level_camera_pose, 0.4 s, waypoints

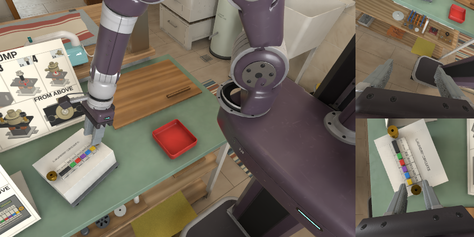R -229 565 412, -29 93 -23, -67 -3 75, 36. L 197 459 -80, -43 77 47, 68 -6 73, 94. Base. Camera 1489, 4 75 66, 100 -5 0
R443641353471593477433497575036 L549615230457577547568494573094 B500500500

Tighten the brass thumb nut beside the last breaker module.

R444613352452579462434496575036
